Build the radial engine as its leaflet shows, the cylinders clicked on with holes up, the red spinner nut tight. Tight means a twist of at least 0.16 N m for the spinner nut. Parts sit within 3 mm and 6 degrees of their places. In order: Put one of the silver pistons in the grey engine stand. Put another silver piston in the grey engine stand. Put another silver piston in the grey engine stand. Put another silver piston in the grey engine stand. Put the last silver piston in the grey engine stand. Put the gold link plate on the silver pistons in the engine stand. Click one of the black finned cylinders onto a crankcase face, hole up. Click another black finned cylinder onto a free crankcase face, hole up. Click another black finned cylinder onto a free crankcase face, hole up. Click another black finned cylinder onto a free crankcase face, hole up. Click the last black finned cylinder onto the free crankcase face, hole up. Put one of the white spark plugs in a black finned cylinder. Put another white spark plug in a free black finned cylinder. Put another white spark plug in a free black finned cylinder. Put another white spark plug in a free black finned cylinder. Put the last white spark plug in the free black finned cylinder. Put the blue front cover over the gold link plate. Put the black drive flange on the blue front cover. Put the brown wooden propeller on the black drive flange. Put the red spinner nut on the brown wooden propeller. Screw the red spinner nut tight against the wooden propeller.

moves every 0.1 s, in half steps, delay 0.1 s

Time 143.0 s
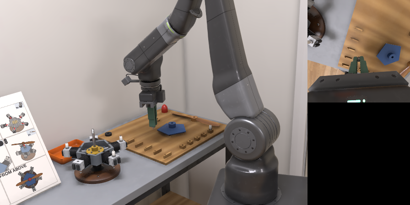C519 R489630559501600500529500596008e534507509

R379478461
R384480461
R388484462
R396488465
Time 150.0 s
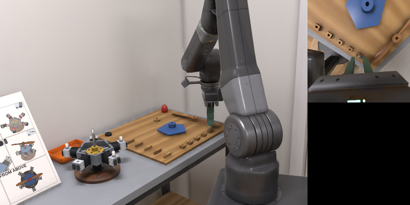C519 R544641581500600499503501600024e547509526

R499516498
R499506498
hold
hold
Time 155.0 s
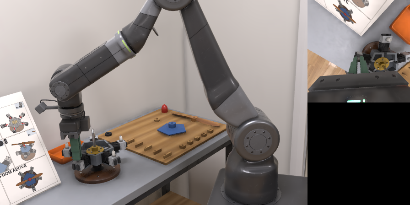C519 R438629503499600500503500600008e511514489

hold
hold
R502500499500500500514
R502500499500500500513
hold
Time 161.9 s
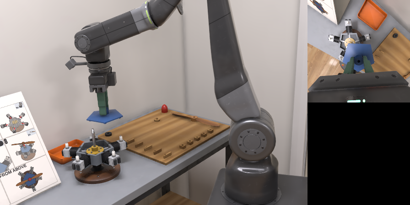C519 R455605530500600500505500600027e532506497

R463516458500492500500
R482522479501496502500
R495512493
hold
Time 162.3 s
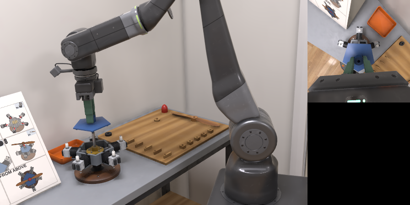C519 R448608522501600500500500600027e526508495

R502498499
hold
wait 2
R503498503
hold
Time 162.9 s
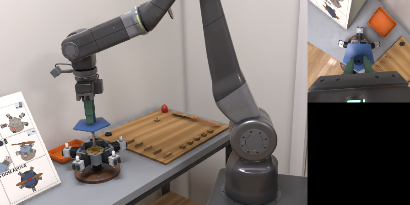C519 R448608522500600500500500600027e526508495

hold
hold
R502504499
R504508499499500498500
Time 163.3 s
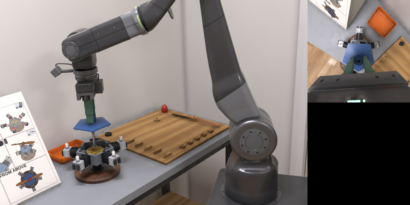C519 R448608523500600500500500600027e526508495

R504512499
R502516499
R502528499
R502538499
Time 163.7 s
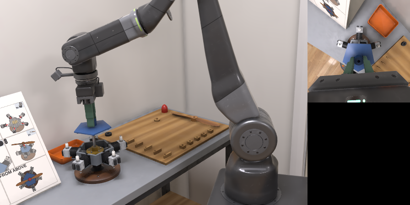C519 R448612522501600500500500600027e524508495

R503544501
R503544501
R502540499
R502534499
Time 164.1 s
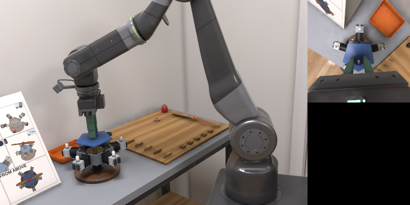C519 R448621523501600500500500600027e520510496

R502526499
R502520499
R502510499
hold
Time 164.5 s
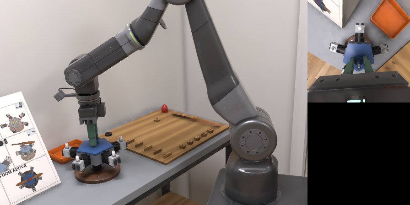C519 R448627523501600500500500600027e516512497

hold
R502498499500500500514
hold
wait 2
R503496501
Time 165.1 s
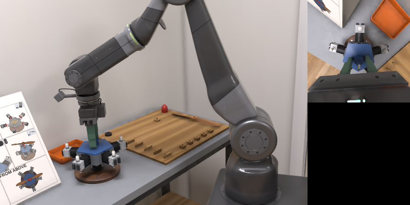C519 R448627522501600500500500600041e516512497

R503484501
R502466499
R502442499
R503424503
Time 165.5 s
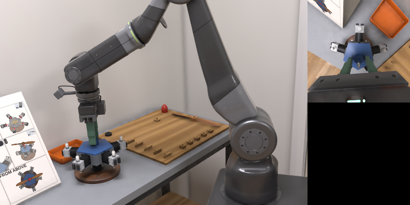C519 R448624523501600500500500600041e518511496

R502422529
R504436558
R502476589
R504518605500502500500
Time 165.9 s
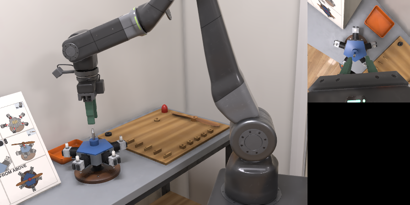C519 R448609529501600500500500600041e524508497

R503546609
R503556607
R502562606501502502500
R504564605
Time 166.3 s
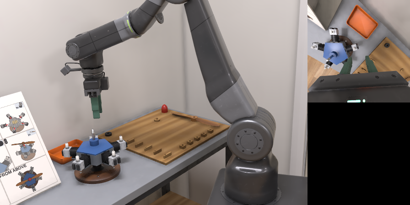C519 R448614548501600499501501600041e516513507

R504562600
R503562597503502501500
R503562590
R503560584
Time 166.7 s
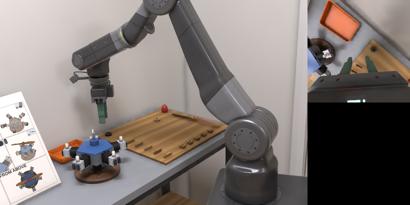C519 R449629573500600499502501600041e507521521

R503550561
R503538537
R502520516
hold
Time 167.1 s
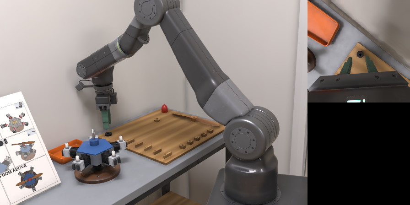C519 R449640587500600500503500600041e502529531

hold
hold
hold
hold
R499498496
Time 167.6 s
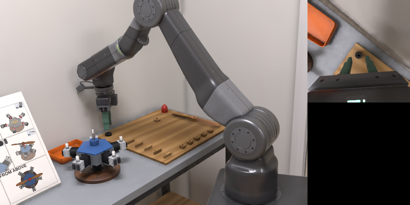C519 R449641588500600500503500600041e501530532

hold
hold
R501498497500502500500
hold
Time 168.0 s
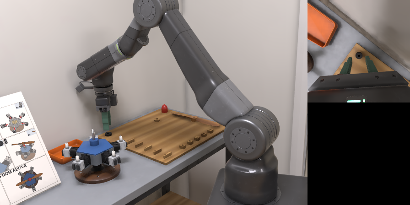C519 R449641587500600500503500600041e501530532

R502502499500500500500
R502514499
R502528499
R501532497
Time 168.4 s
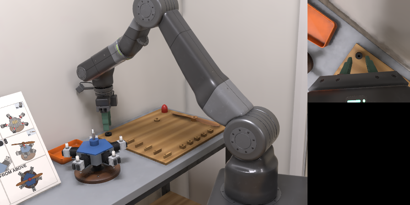C519 R449643587500600500503500600041e500530532

R501530497500500500460
R502518499
hold
hold
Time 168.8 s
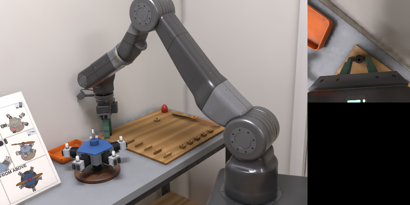C519 R449649587500600500503500600041e498533534

R501498497
hold
R501496496
R500482489
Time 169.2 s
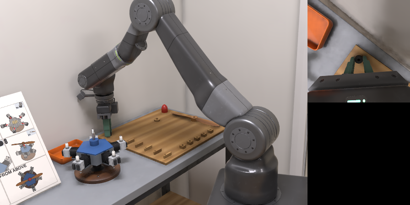C519 R449649587500600500503500600025e498533534

R500466477
R501454457
R501448438
R500444423
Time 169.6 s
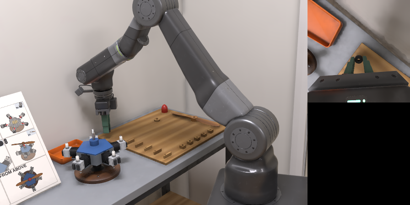C519 R449642581500600500503500600025e501529529

R499442415
R500438406
R500434400
R500434396
